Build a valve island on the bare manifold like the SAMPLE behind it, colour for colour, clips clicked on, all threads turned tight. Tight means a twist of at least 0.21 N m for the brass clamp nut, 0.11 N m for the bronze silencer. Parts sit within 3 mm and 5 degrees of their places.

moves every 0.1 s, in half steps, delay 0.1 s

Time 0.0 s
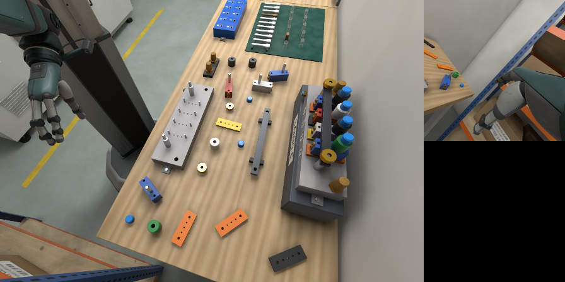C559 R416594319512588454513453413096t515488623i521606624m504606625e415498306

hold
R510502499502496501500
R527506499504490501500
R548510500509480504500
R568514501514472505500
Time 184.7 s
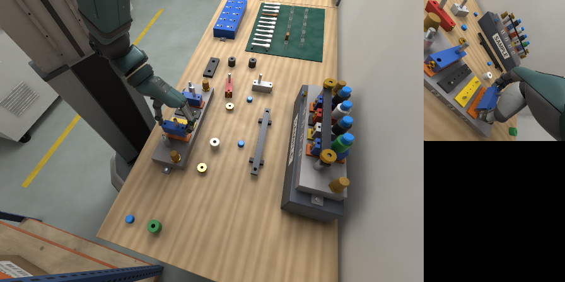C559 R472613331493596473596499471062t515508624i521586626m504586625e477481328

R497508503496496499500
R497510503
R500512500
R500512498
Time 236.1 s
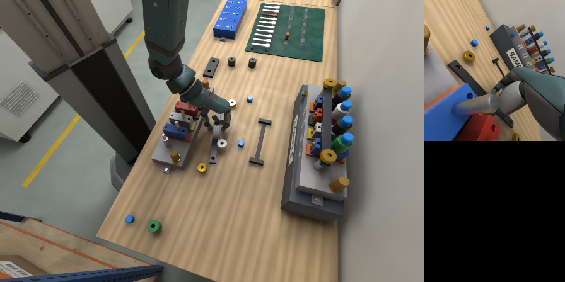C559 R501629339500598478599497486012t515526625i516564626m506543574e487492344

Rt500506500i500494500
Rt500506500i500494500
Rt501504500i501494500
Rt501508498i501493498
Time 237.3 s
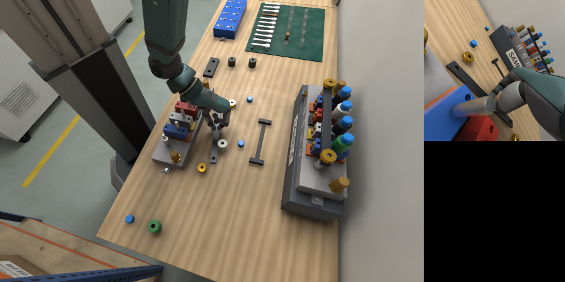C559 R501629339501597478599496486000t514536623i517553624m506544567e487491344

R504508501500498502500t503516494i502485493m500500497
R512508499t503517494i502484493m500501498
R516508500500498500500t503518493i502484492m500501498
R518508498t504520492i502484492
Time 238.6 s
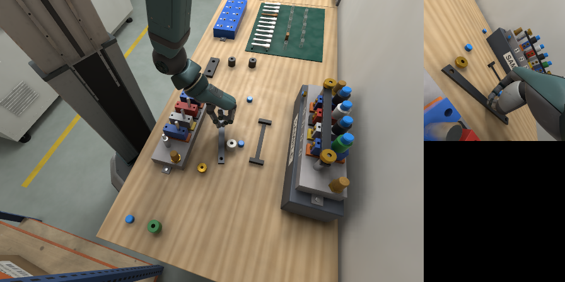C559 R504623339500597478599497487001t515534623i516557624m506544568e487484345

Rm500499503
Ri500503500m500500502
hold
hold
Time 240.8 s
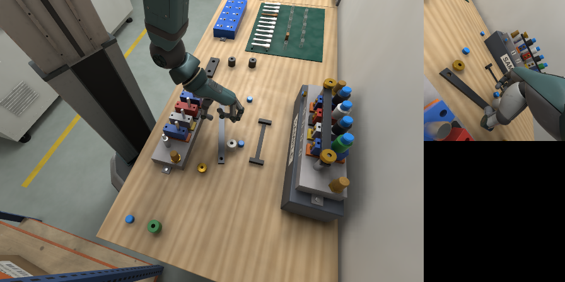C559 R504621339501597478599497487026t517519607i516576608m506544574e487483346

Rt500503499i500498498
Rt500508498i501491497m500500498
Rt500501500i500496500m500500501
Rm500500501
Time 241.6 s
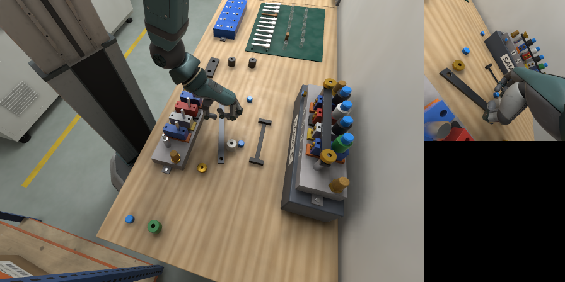C559 R504621339501597478599497487013t517527605i517567607m506543574e487483346

Rm500500501
Ri500501500
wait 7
R500504498498498500500
R500508500497494503500
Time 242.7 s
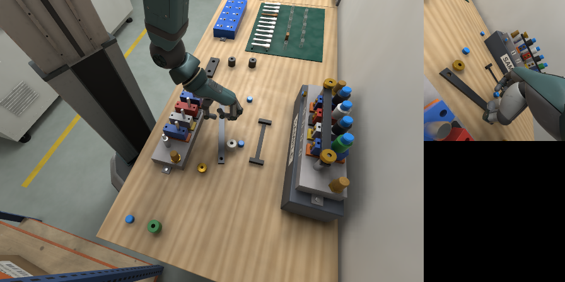C559 R504621339501597478599497487016t517525606i517569608m506543574e487483346

R500510500495492503500
R500510500495492503500
R498510500497494503500
R498510500497494503500
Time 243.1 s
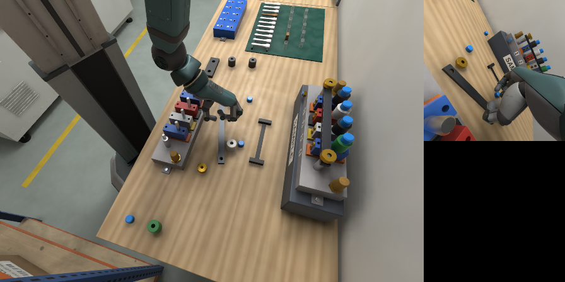C559 R504623339500597474600498493016t517525606i517569608m506543574e487485346

R498510500497494503500
R500510500496494501500
hold
hold
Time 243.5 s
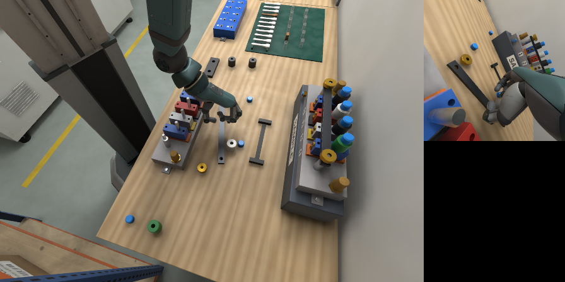C559 R504625339499596471600500497016t517525606i517569608m506543574e488486346

hold
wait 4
R500502508506504500500
R500504516513510501500
R502506526518516499500
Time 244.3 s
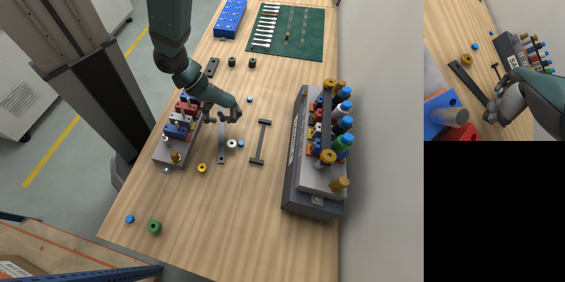C559 R504626341498597476600500493016t517525606i517569608m506543574e488486347

R502508532522520499500
R502510532522522499500
R503512528518518499500
R501516520512512499500
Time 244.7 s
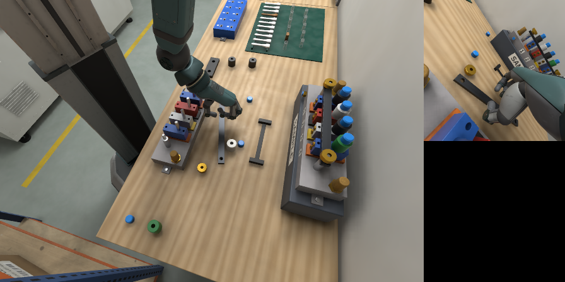C559 R504627347497599489598501480016t517525606i517569608m506543574e489487350

R501520512506506500500
R501514504
R500506500502502500500
R500500500
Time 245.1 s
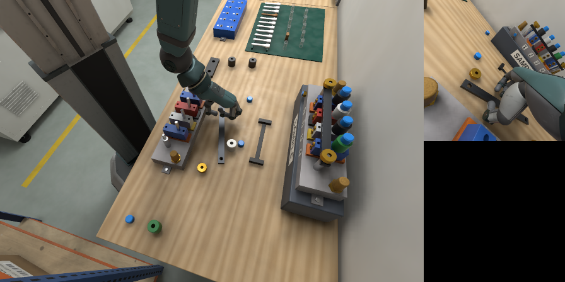C559 R505631349496600494597502477016t517525606i517569608m506543574e490490351

R500498500500500500500
R500500500
R500504500
R500510500
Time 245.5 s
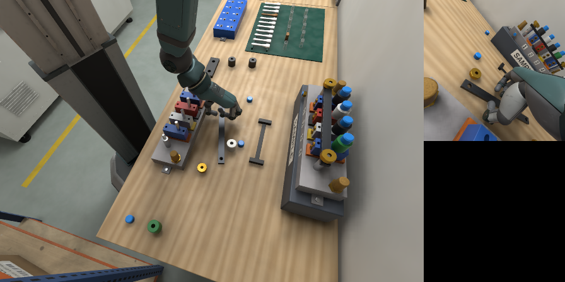C559 R505631349496600494597502476016t517525606i517569608m506543574e490490351

R500512500
R500512500
R502508500
R508504498
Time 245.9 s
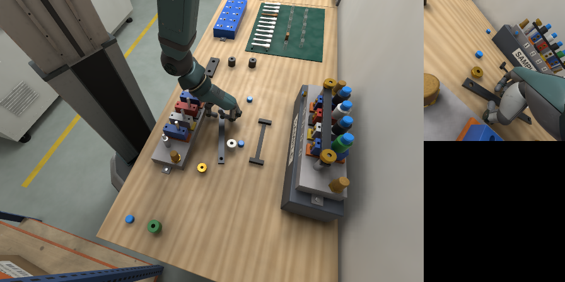C559 R505633349496600494597502476016t517525606i517569608m506543574e490493351

R512502497501502498500
R511502495
R511500495
R511500495502502500500
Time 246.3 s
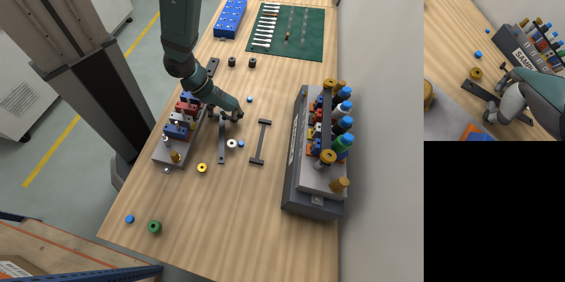C559 R507634348497600495597502475016t517525606i517569608m506543574e490493351

R512500497
R512500497501502498500
R514500497
R513500495
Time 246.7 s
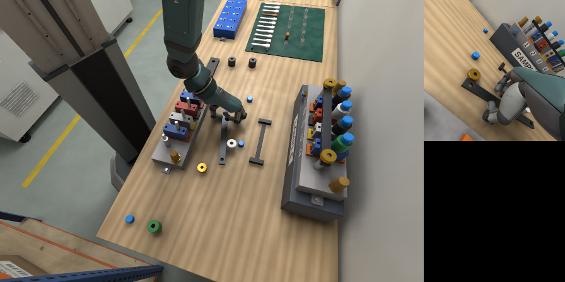C559 R510634348498600496597501474016t517525606i517569608m506543574e490493351

R511500495502502500500
R511500495t501500501
R512500497502502500500
R514500497501502498500
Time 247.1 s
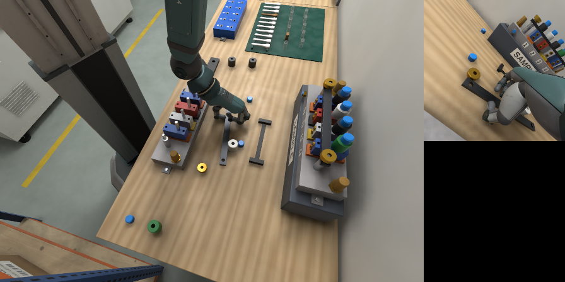C559 R512634347498600497596501473017t517524607i517569608m506543574e490493351

R512500497
R509500496t500501500
hold
hold
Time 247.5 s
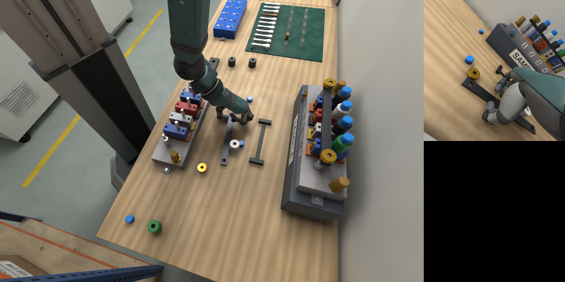C559 R514633346499600497596500472017t517524607i517569608m506543574e490493351

R500502500t500501499
hold
hold
Rt499501500
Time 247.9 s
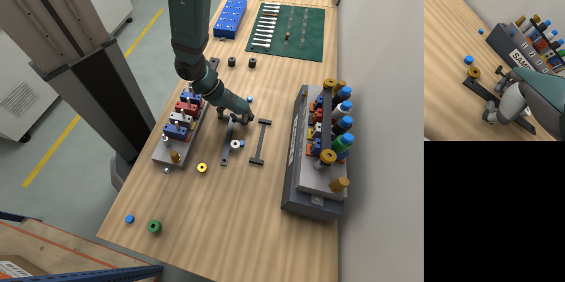C559 R514634346499600497596500472016t517525606i517569608m506543574e490493351

hold
Rt499500500
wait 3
R495496495500502500500
R489494488t501500500
R486496479494498501500
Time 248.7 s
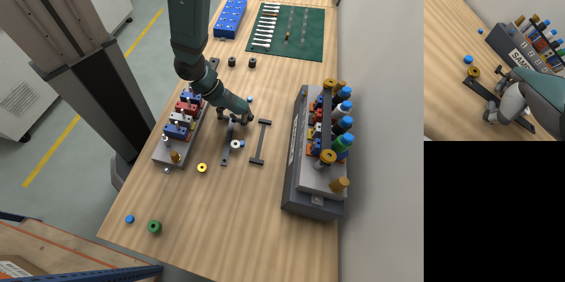C559 R513633345499600497596500471016t517525606i517569608m506543574e489492350

R488498470488492503500
R491498465486490503500
R493500463486490503500
R495502470488490503500
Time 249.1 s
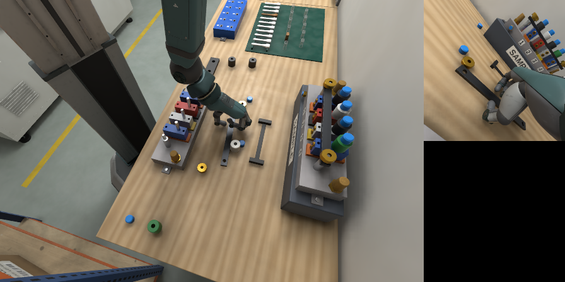C559 R511633337497599487598500478016t517525606i517569608m506543574e488492346

R495506479490492502500
R497504488
hold
hold
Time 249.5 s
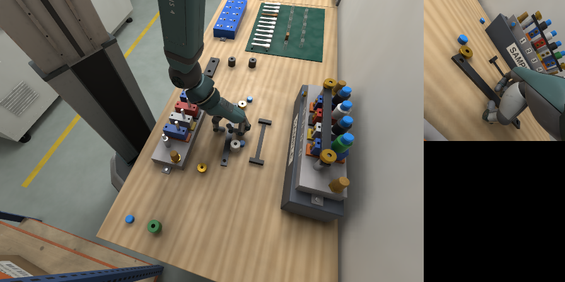C559 R510633335497599483598500481016t517525606i517569608m506543574e487493344

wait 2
R500502500
hold
R500502498
R500502498
hold
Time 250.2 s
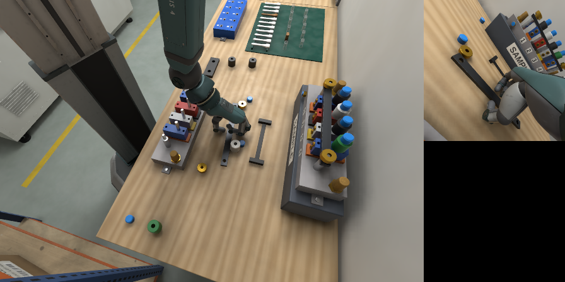C559 R510634335497599483598500480016t517525606i517569608m506543574e487493344

R500502500
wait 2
Rt500505500i500495500
R500502500500500498500
R500502500499500496500
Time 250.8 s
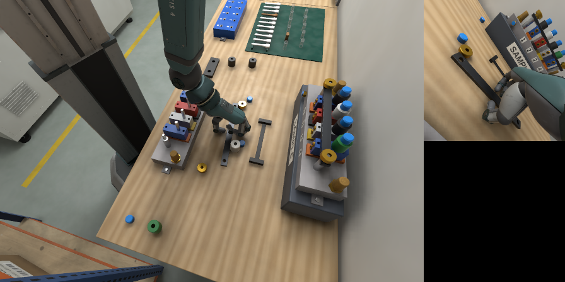C559 R511634335497599483598499480011t517528606i517565607m506543574e487494344

R498502500499500496500i500495500
Rt500501500
Rt500502500i500495500
Rt500503500i500500501
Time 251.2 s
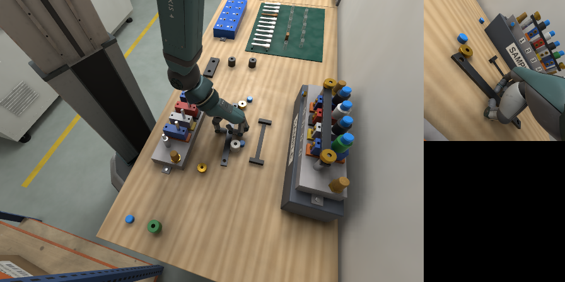C559 R510634335499598483598498480006t517531607i518561608m506543574e487494344

Rt500500499i500499499
Rt501502499i501497499m500500497
hold
Rm500500497
Rt500503499i500496499m500500497
Rm500500497
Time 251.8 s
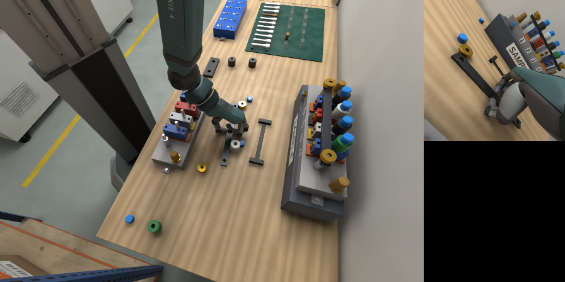C559 R510634335499598483598498480006t518532606i518561607m506543570e487494344

Rm500500497
Rm500500497
R500500500
R498496500m500501497
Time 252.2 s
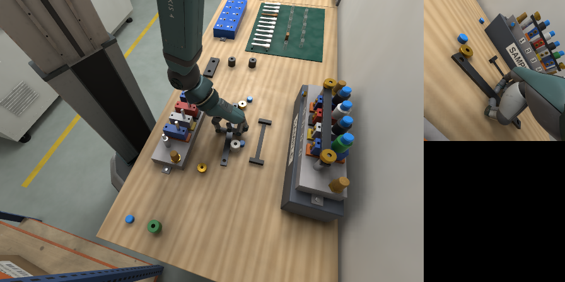C559 R510634335499598483598498480005t518532606i518561608m506544566e487494344

R496492499
R496488499
R496484499
R496480501
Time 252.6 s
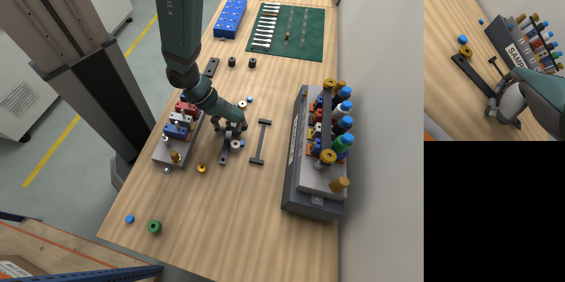C559 R510632335499598483598498480006t518532607i518561608m506545565e487492344

R498478500
R498478500
R500480500t500502499i500497499
R502484500t500503501i500497501m500499510
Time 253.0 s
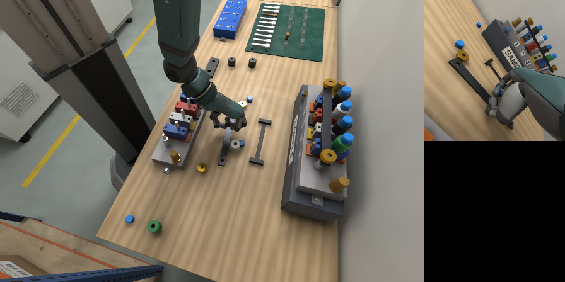C559 R509627336499598483598498480000t518535605i519556606m506544565e487488344

R502490500t500503501
Rt500503501i500497501
Rt500503500i501496500
Rt500491500i499511500
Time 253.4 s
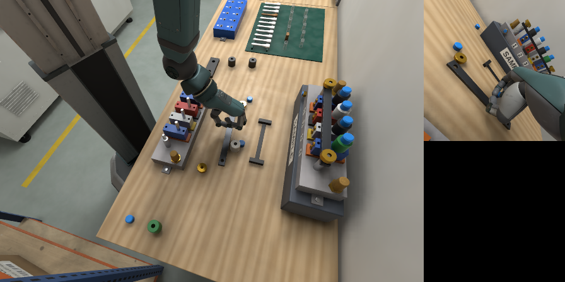C559 R510627336499598483598498480000t518538606i519553608m506543574e487487344

R500506500t499487501i498516500
R500510500501502498500
R500512500t500494500
R500510498501502498500
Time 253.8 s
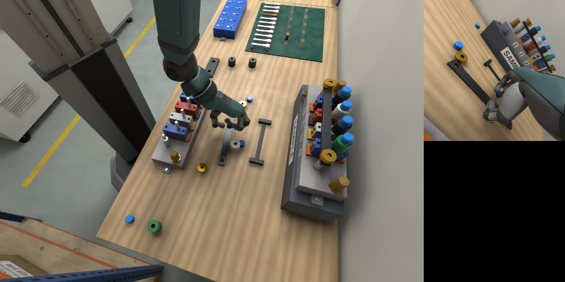C559 R510628336499599483598497479015t517526607i517569608m506543574e487489344

R498512499501502498500
R498510500501502498500
hold
Rt499500500
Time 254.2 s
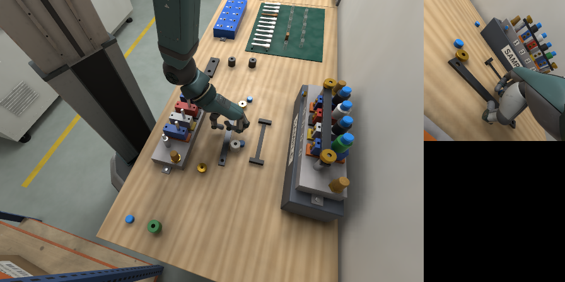C559 R509630336500599484597496478016t517525606i517569608m506543574e487491344

R500500500500500500500
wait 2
R500508500500500502500
R500516500
R500518500500500502500
R500516500500500502500
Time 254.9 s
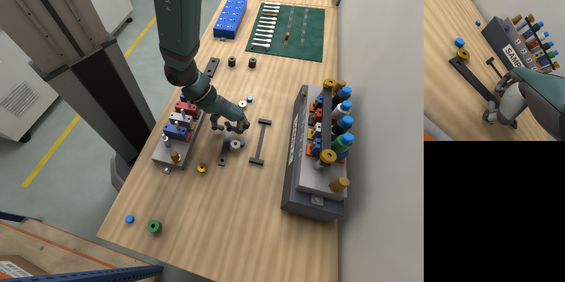C559 R509633336499599484597497478016t517525606i517569608m506543574e487493344

R500510498
hold
hold
hold
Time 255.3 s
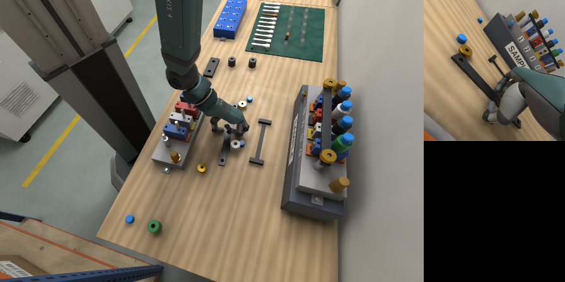C559 R509634335499599484598498478016t517525606i517569608m506543574e487494344

hold
hold
R500502500
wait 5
Rt501505500i501495500
R500502500
Ri501495500
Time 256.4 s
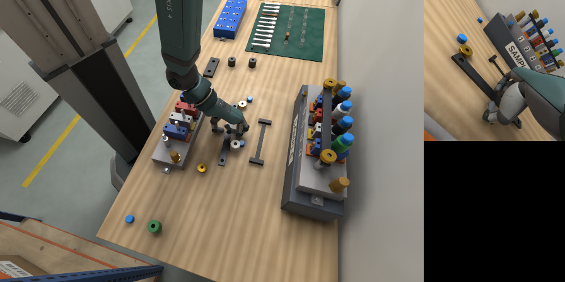C559 R509634335499599484598498478013t517527606i518566608m506543574e487494344

Ri500495500
Ri500495500
Rt500502500i500496500
Rt500503500i500501500
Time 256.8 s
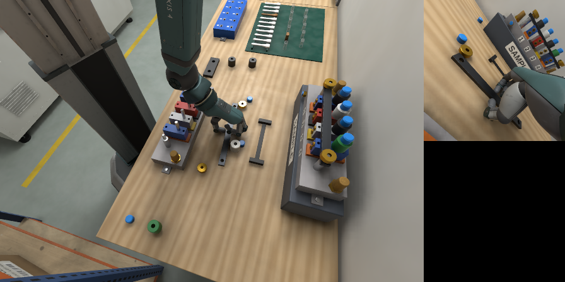C559 R509634336499599484598498478007t517531606i518561608m506543574e487494344

Rt500501499i500499499
Rt500505498i501494498m500500498
Rt501508496i502490496m500500497
Rt501510496i502490495m500500497
Rt501511495i502489495m500500497
Ri502488495m500500497
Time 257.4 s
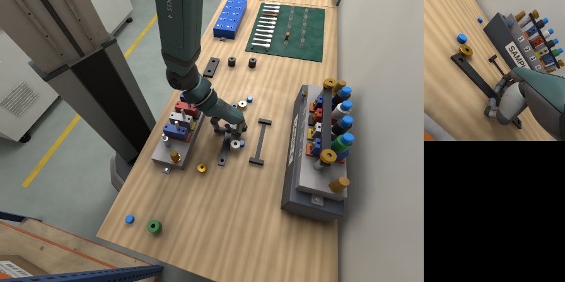C559 R509634335499599484598498478005t518532606i518561607m506544571e487494344

Rm500500497
R500504500i502488494m500500497
hold
Rm500500497
